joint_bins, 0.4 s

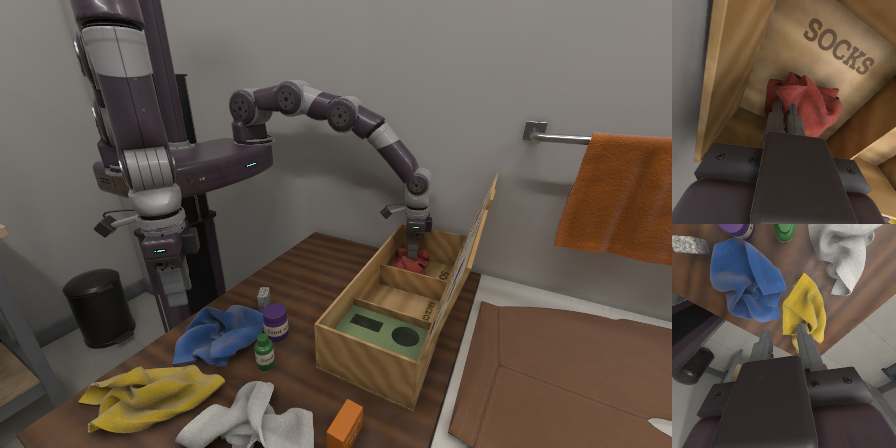R joints 26 47 -12 139 1 6 -73, 333 -318 191, 0 0 -100, 71 -70 0, 36. L joints 7 80 12 44 -3 44 13, 588 261 58, 0 3 -100, 32 -95 -3, 8. Torso joints 838. Base. Camera 813 -585 532, -46 79 -41, 87 50 -1

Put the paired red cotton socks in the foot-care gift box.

128 128 128 128 128 128 128 99 128 130 126 126 123 129 108 16 128 128 128 128
